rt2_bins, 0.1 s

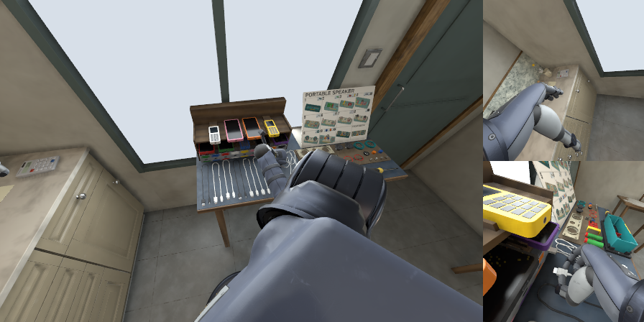R 311 -641 18, 29 -32 -90, -69 -72 4, 4, tips 19 34 107, 18 61 108, 6 45 62, -10 43 56, -22 42 51. L 608 60 454, 0 0 -100, -100 0 0, 96, tips 15 12 123, 21 -106 124, 4 -106 125, -13 -107 122, -28 -104 102. Base. Head -53 50. Camera 97 -62 691, 39 -51 -76, -79 -61 0

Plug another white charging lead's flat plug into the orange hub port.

0 128 128 128 128 128 128 255 128 128 128 128 128 128 128 128 128 128 128 128 128 128 128 128 128 128 128 128 128 0 128 128 128 128 128 128 128 128 128 128 128 128 128 128 128 128 128 128 128 128
